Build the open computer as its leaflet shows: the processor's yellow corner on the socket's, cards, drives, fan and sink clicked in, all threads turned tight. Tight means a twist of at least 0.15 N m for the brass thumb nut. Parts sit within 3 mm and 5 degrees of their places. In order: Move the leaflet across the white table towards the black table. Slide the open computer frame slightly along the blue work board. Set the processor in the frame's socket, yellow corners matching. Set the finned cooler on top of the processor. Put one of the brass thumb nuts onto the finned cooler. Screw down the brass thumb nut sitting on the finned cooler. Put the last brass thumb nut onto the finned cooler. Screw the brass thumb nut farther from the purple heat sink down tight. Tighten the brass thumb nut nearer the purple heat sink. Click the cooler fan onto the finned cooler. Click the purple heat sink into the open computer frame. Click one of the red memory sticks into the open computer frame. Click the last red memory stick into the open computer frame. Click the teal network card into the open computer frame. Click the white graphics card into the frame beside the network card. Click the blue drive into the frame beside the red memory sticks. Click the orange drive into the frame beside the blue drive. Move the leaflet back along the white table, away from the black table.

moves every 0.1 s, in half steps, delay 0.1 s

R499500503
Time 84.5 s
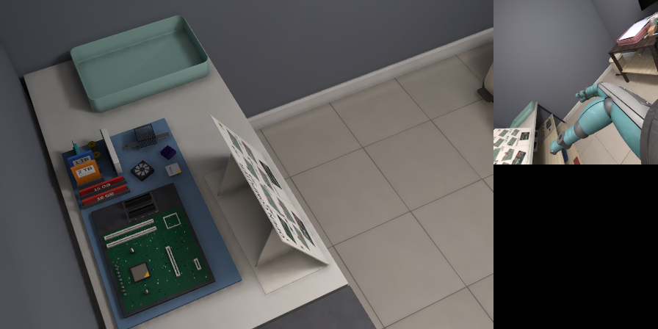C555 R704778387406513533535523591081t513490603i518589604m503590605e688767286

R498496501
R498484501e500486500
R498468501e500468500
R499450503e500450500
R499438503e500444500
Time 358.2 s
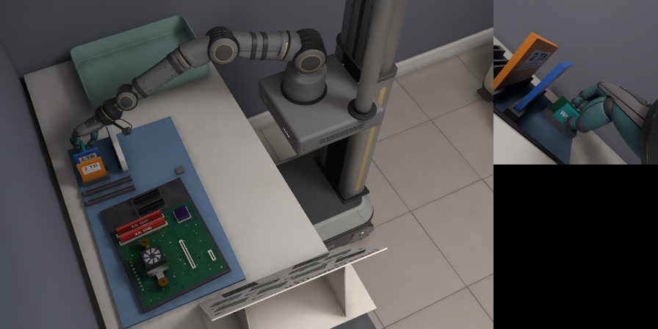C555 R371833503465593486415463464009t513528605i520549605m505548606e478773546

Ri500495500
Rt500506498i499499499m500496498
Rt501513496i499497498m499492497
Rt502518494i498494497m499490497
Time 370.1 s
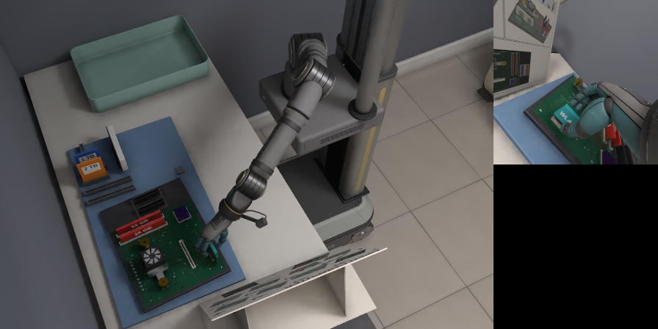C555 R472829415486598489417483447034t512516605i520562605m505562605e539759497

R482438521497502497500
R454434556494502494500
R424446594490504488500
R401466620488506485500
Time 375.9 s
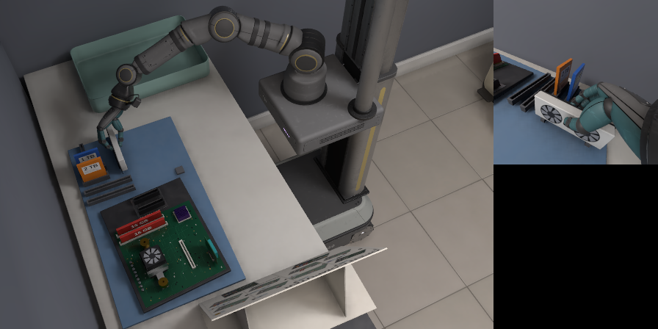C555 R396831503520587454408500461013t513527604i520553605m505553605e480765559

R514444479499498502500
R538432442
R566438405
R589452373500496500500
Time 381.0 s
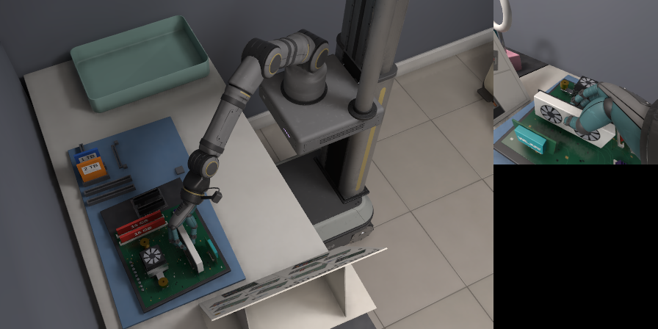C555 R456827417522585452411497454012t513527604i520552605m506552604e506754512

R499532502
R499536502
R499536502t507544469m498477487
R499536502
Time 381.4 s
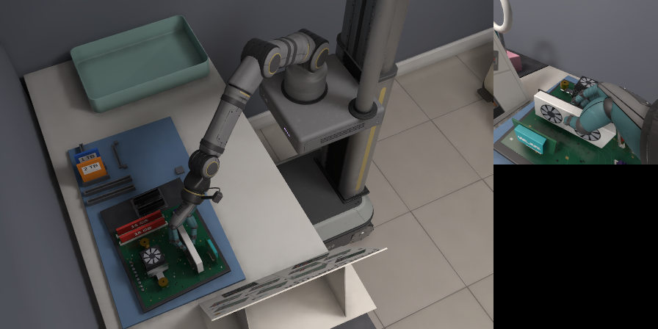C555 R456827418521585451411496454012t514528604i520552605m506552604e505754512

hold
hold
R499516502
R499500502
R500494500
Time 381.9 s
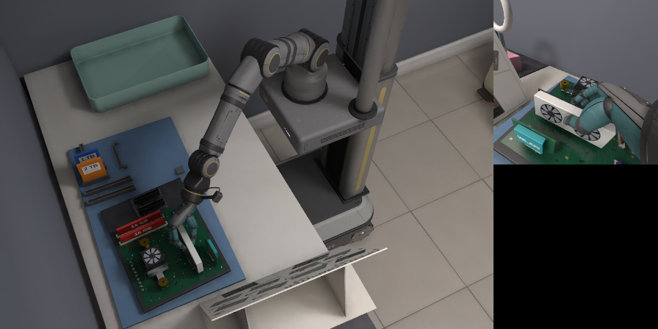C555 R456827418521585452411496454012t514528604i520552605m506552604e505754513

R501494503
R501494503
hold
hold
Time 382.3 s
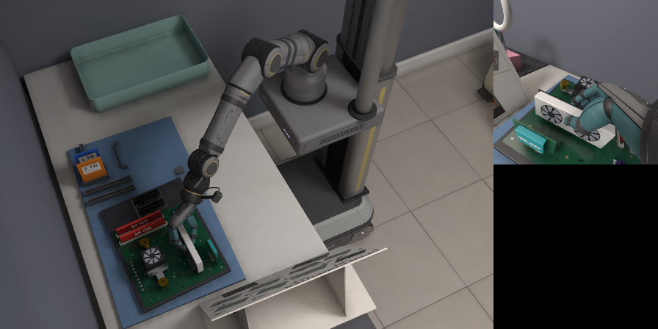C555 R456827418522586453411498454012t513528604i520552605m506552605e506753513

Rt507542472i496476489m498477487
Rt506537478i497480491m498481490
Rt505533483i497482493m499483492
R499496502t505531485i496484494m498484493
Rt503529486i496485494m495485493
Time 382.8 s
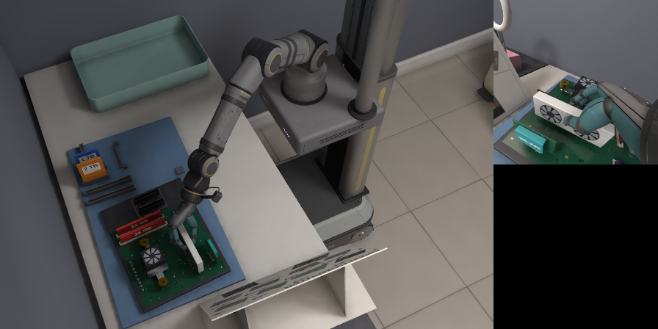C555 R456826418522586453411498454013t514527604i520552605m509552605e506753513

Rt503528487i497486495m495486494
R499496502t504527488i498487495m497487494
Rt505526489
Rm500487494
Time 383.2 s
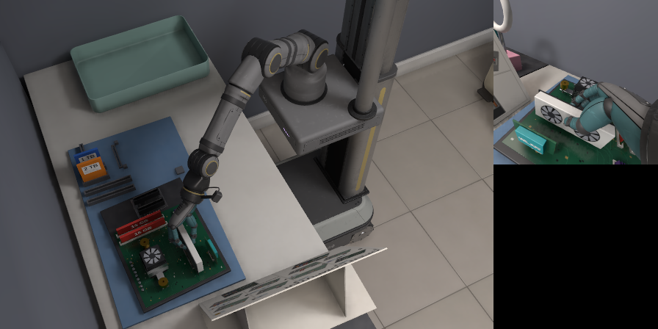C555 R456826418522586453411498454013t512527604i520552605m504552605e506753513

Rt505525490i498488496
hold
Rm500488495
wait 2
R499496502
hold
R499494502
hold
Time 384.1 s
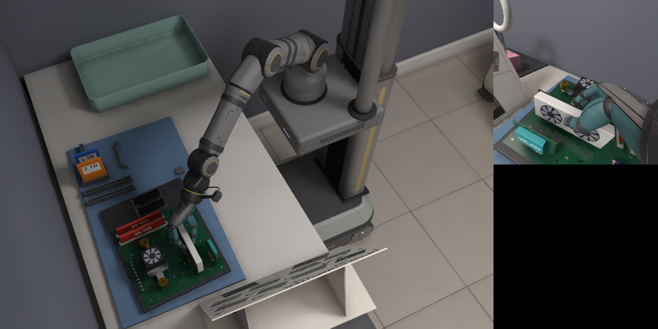C555 R456826418522586453411498454013t513527604i519553605m506552605e506753513

hold
hold
hold
R499496502
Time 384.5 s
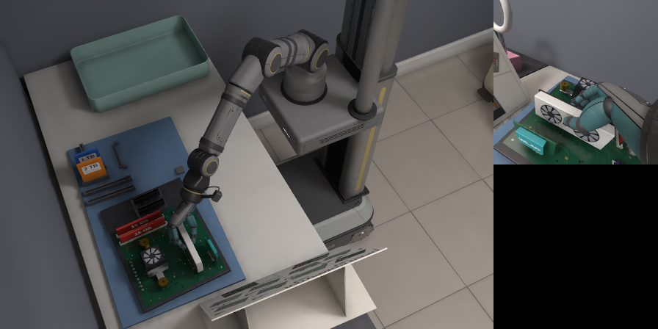C555 R456826417522586453411498454013t514527604i519553605m506552605e507753513

hold
R499494502
hold
hold
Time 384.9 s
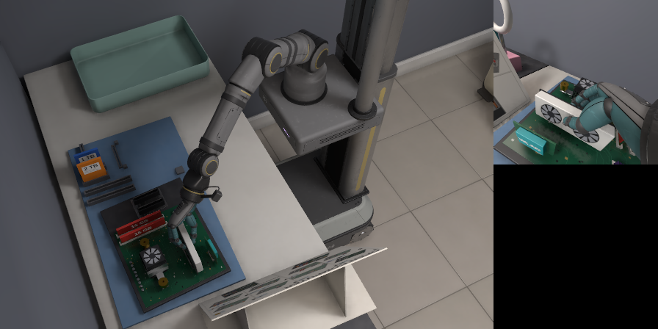C555 R456825417522586453411498454013t514527604i519553605m506552605e507753513

hold
R499492502
R499486502
R499486502
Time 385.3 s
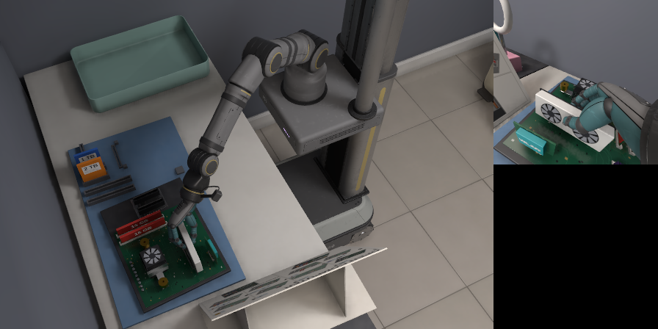C555 R456825417522586453411498454013t514527604i519553605m506552605e507752513

hold
hold
R499496502
hold
hold
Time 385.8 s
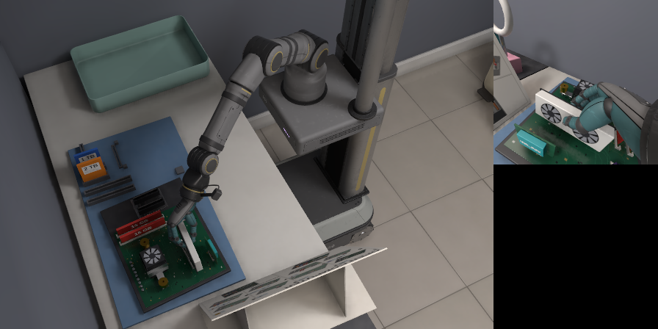C555 R456824417522586453411498454013t514527604i519553605m506552605e507752513

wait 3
R499500504497492503500
R497502503495486507500
R497508503495486507500
R497512503t502524490i499488496m498488494
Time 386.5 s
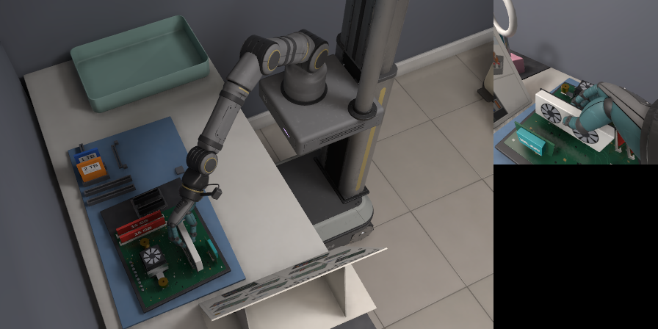C555 R456824418522585453413495450013t514527604i519553605m506552605e505752514

R499514502
R499514502
hold
hold
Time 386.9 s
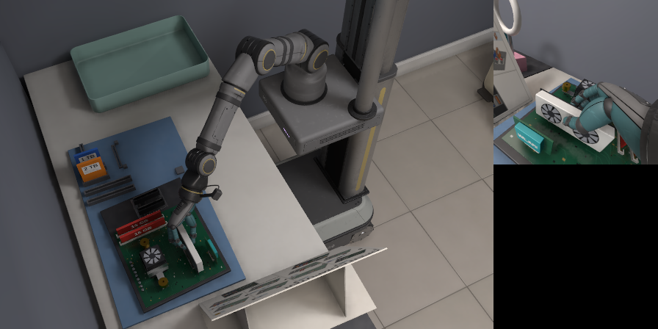C555 R456827418522585453415494448013t514527604i520553606m505552605e502754515

R499500502
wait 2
Rt504535481i497482493m499483491
R499502502t506544469i496476488m499478486
R499508502t506545468i496475488m499477486
R499514502i496474487
R499520502
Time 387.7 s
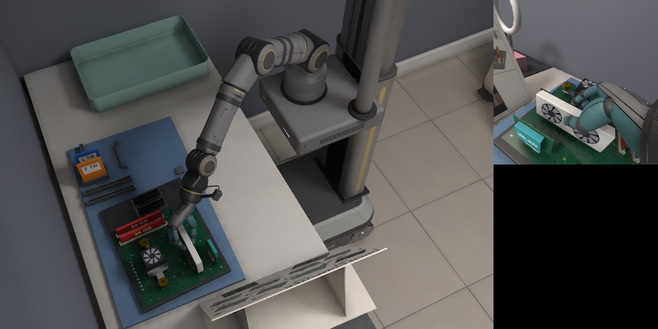C555 R456827418522585453415493448012t514527604i520553605m505551605e502754515

R499526502
R499532502
R500536500
R500536500
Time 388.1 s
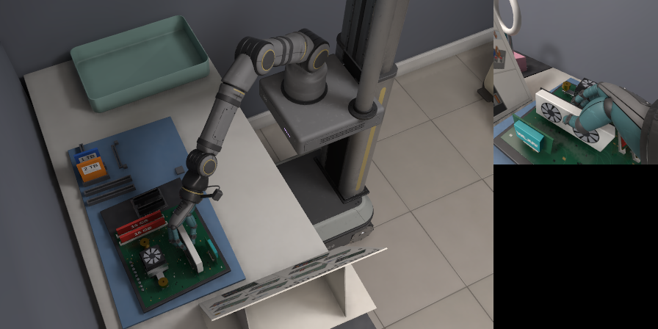C555 R456827418522585451415492448012t516528604i520553605m506551605e501755515

hold
hold
R500516500
R500500500
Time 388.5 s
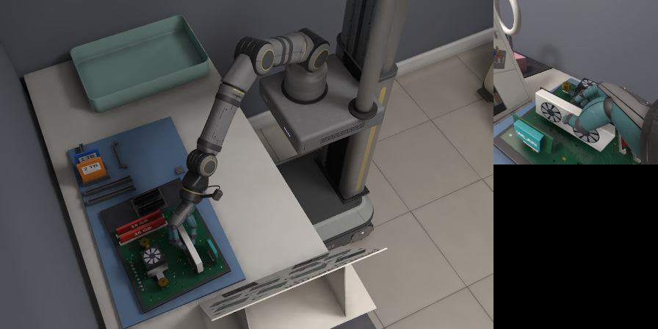C555 R456827418522585451415492448012t516528604i520553605m506551604e501755516

R500496500
R500494500
hold
hold
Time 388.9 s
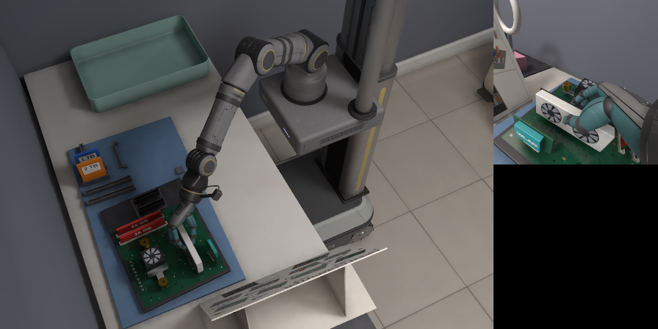C555 R456827418522585453415493448012t515528604i520553605m506551605e502754515

hold
Rt505540474i496477489m498479488
Rt504536480i497480492m498482491
Rt503533483i497482493m499484492
Rt502531485i496483493m498485493
Rt501530486i495484494m496486493
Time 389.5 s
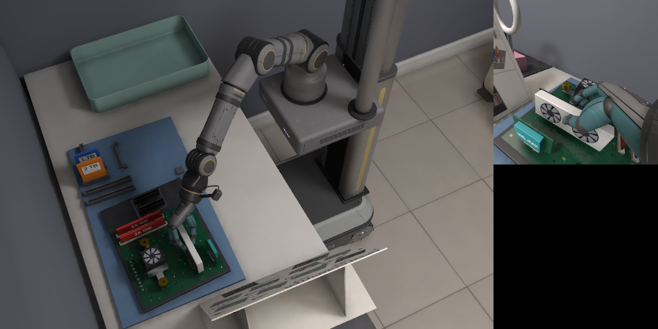C555 R456827418522585453415494448013t516527604i522552606m508551605e502754515

Rt501529487i496485494m496487494
Rt502527488i497486495
Rm499487494
Rt503526489
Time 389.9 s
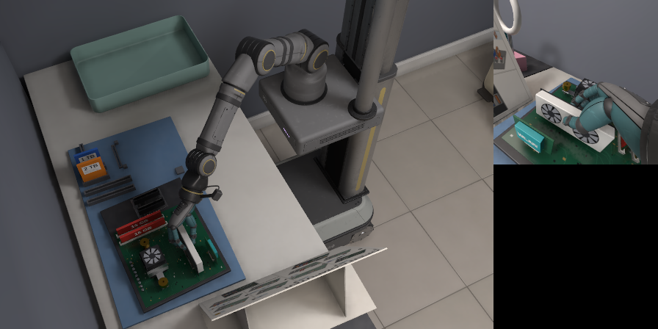C555 R456827418522585453415494448013t514527604i520553606m505552605e503754515

Rm500488495
hold
Ri498487495
Rt503525489
hold
Rt504537480i498481492m498482491
Rt506545469i497475488m498477486
R500502500t507546467
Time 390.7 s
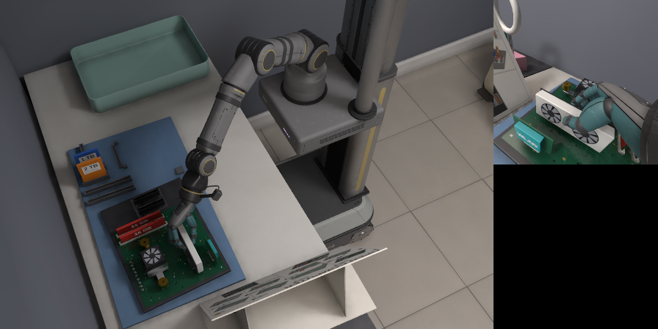C555 R456827418522585453415494448013t515527604i521552605m506551605e502754515

R500510500i495474487m498476485
R501518498
R501524498
R501530496
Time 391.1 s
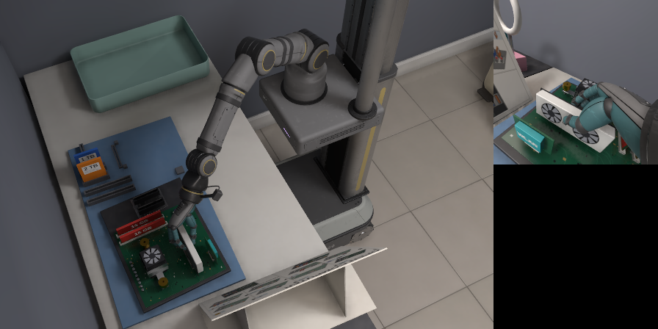C555 R456827417522585452415493448012t515527604i519552605m505551605e502755515

R502536494
R502538494t505545468m499477486
hold
hold
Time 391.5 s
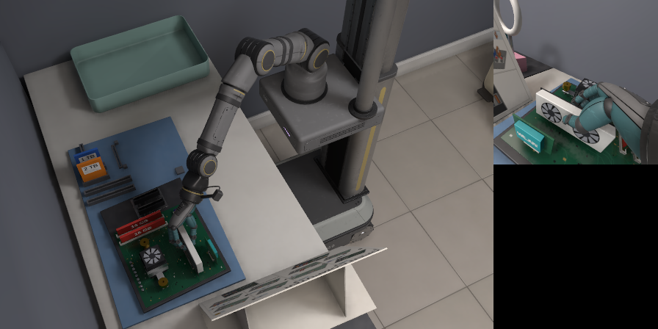C555 R456827417521585451415492448012t516527604i520552605m505551604e502755515

R504534495
hold
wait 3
R501516498
R499502502
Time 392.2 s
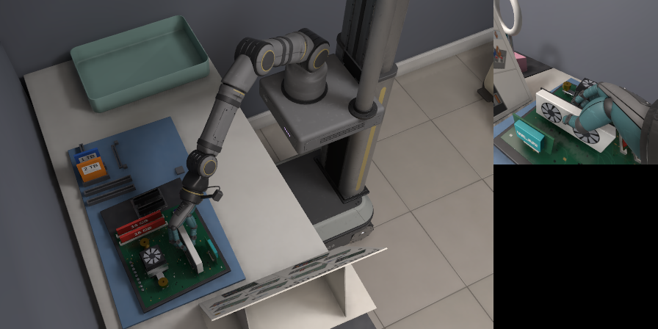C555 R456828417522585451415492448012t516527604i520552605m505551604e501756515

R499496502
R499494502
hold
hold
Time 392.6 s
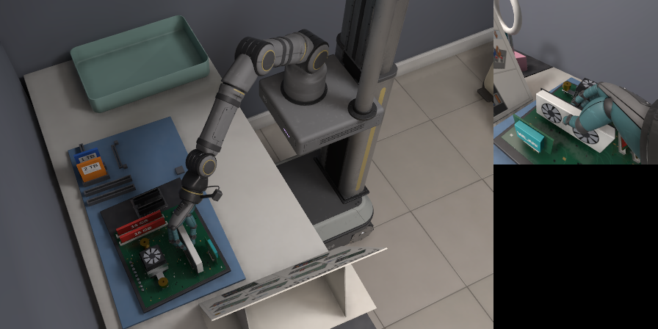C555 R456827417522585453415494448012t515527604i519552605m505551605e502754515

hold
Rt505541474i497477489m499479488
Rt504537479i497480491m499482490
Rt503534483i498481493m499483492
Rt503532485i500483494m498484493
Rt503530486i501484494m497485493
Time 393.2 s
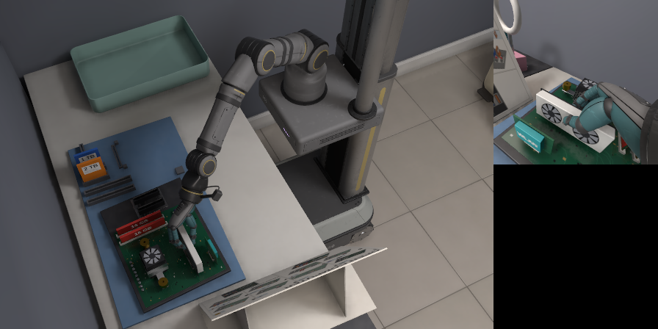C555 R456827418522585453415494448013t515526605i519552606m508551605e502754515

Rt502529487i498485494m497486493
Ri498486494m499487493
Rt502528488i497486495
Rt502527488m500487494
Rt502527489m500488494
Ri499486495
Rt502526489
Ri498487495
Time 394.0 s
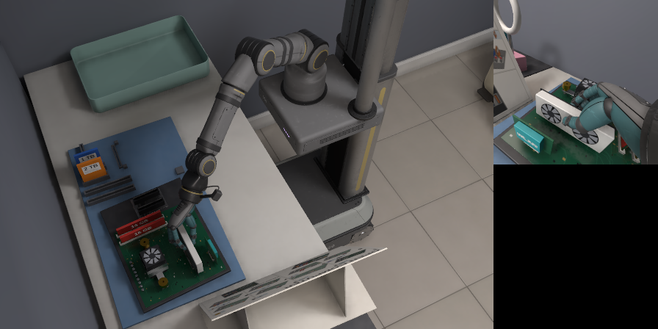C555 R456827418522585453415494448013t515526605i520552606m504551605e502754515

hold
R501496503
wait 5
Rt501514496i500493498m500494497
Rt500499500i500499500m500499500
R499496502i500501500m500501500
Rt500499500i499501500m500501500
Rt500499500i500502500m500502500
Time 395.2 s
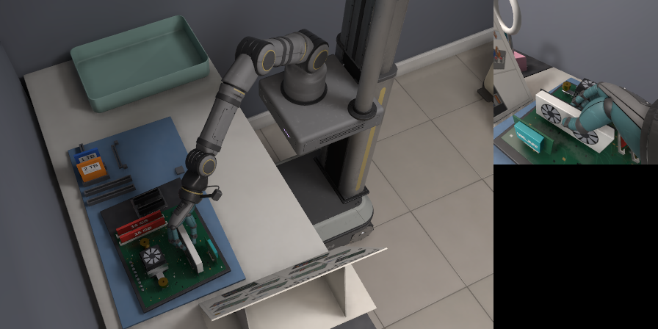C555 R456827417522585453415494448017t514524605i519555606m504553606e502754515

Rt500498500i500503500m500502500
Rt500494499i500506499m500506499
Rt499495499i501504499m501505499
Rt499497500i501502500
Ri501500500m501501500
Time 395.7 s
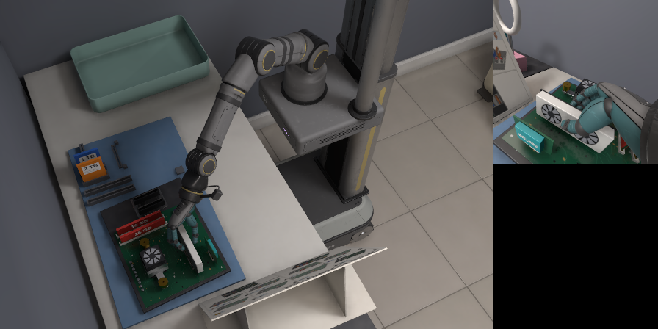C555 R456827417522585453415494448026t514520604i519559605m504558605e503754515

hold
Rt499501500
R499484502
R499458502
R488436517498510499500
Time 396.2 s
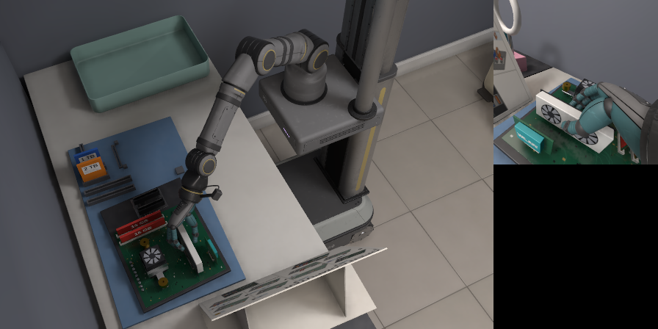C555 R456826418522585453415494448027t513519605i520559605m505559605e503754515

R465424545497526497500
R438436577495548496500
R415454605491566495500
R400472623489578494500
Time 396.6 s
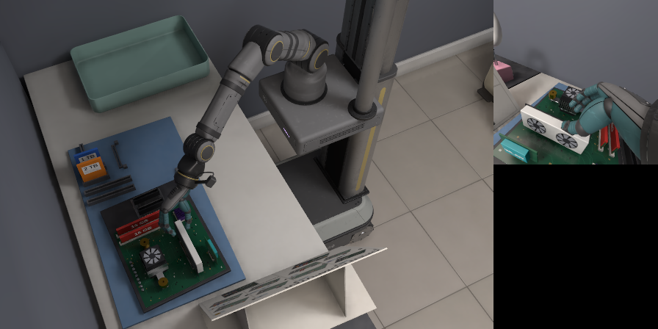C555 R450815425516584448408494462027t513519605i520559605m505559605e507747517

R390482632488582493500
R387486636487584495500
R387488636485586499500
R390488634487588502500
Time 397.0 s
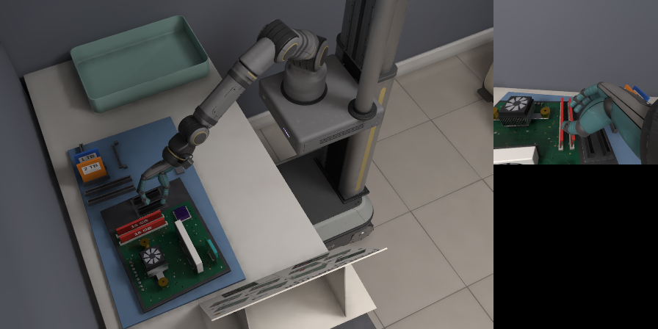C555 R432812445494580440400497506027t513519605i520559605m505559605e517742516

R390484632486588503500
R389484630487586506500
R390484628487586506500
R391486624488584509500
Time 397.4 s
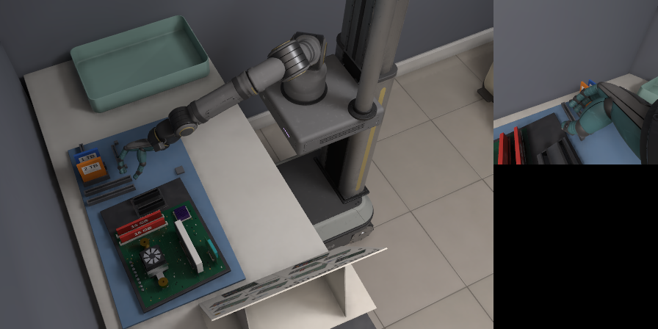C555 R413810466465575444414499552027t513519605i520559605m505559605e523750506

R394490621490582509500
R401496609492574510500
R412506591495564509500
R431516567495548507500
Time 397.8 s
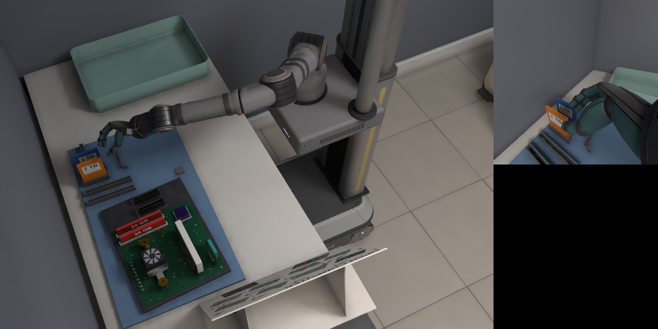C555 R395808485441570461445500583027t513519605i520559605m505559605e517767498

R453524542498530506500
R471524521499516504500
hold
hold
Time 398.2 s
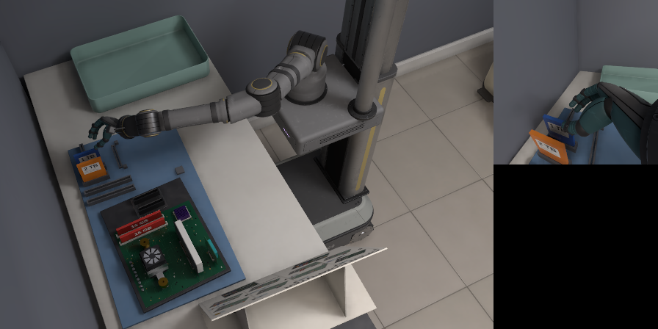C555 R387812492433568471460500592027t513519605i520559605m505559605e507778500

hold
hold
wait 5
R494516500t500505500i500495500m500496500
R486532497501500498500t500505499i500498500m500498500
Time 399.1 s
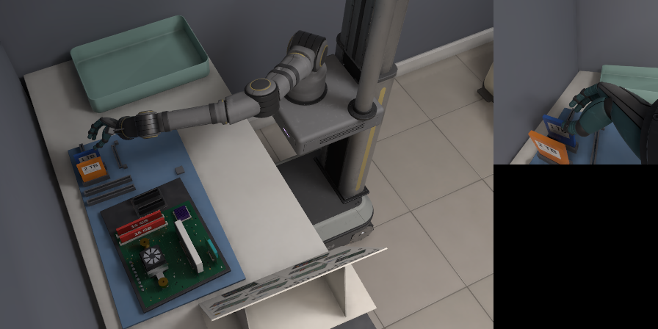C555 R387812492432568471461500592027t513520605i520559605m505559605e507779501

R481546495t500502500
R479546494t500503500i500499500m500499500
R485540495t501508498i499495499m500496499
R489530496t500501500i500499500m500499500
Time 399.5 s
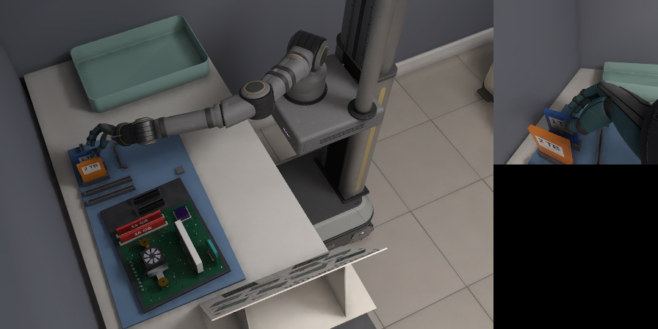C555 R384819491433568472461500592019t513524604i520556605m505556605e503783503

Rt500506498i500497499m500497499
Rt499496501i501501501m500500501
hold
hold
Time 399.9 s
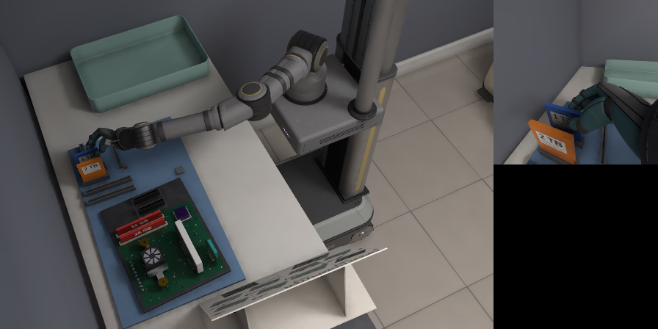C555 R383822491433568472461500592016t513526604i520555606m505554605e501786504

hold
hold
Rt500503500i500495500m500497500
Rt500505500i500493500m500494500
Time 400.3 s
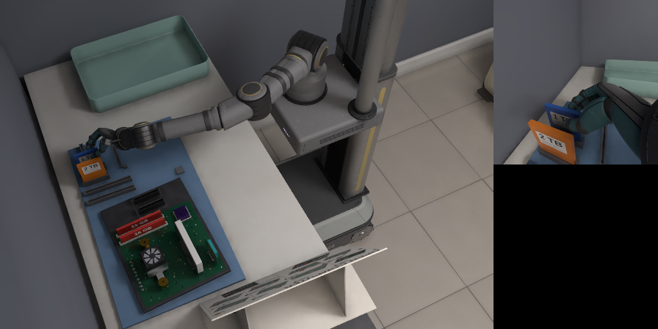C555 R383822491433568472461500592018t512524605i520555606m505555606e501786504

Rt500505500i500493500
Rt500505500i499493499m500494499
Rt500505500i499493499m500494500
Rt500503500m500495500
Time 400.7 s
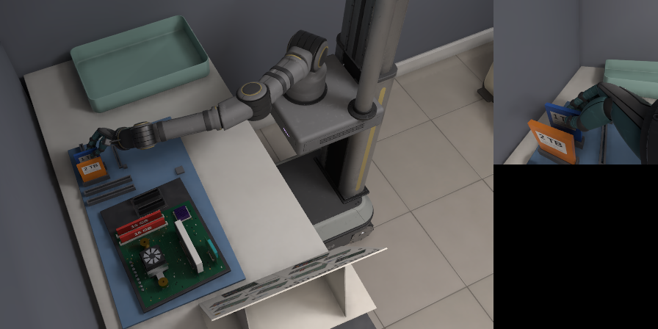C555 R383822491433568472461500592005t512529605i520547606m505548605e501785504

Rt500502500i500498500m500499500
Rt501509497i499497498m500498498
Rt502515494i498494497m500496496
Rt502519493i498491496m499493496
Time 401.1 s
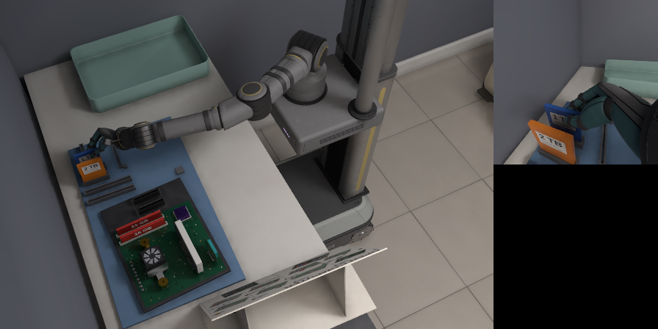C555 R383822491433568472461500592003t512530605i520546606m505546605e501785504

R499496502t502517493
R499474502t502516494
R499446502
R499408502
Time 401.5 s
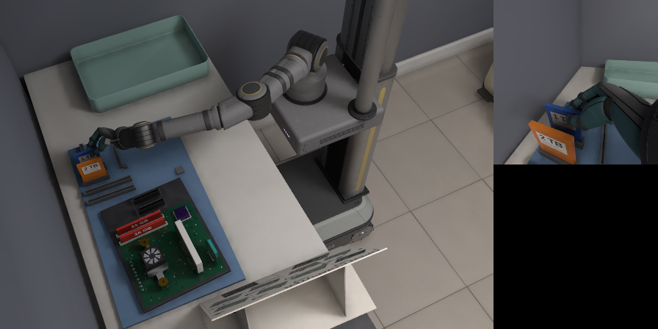C555 R383820491433568472461500592002t512531604i521545606m505546605e501785504

R502380501
R511360493
R528358481
R561392456500498500500
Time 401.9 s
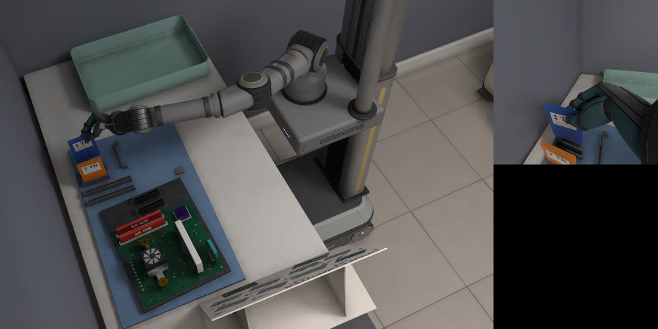C555 R384799490433568471461500592002t512531604i521545605m505546605e502774505

R592440433500496500500e587468455
R614492416500494500500
R622526410500494500500
R624542411500494500500
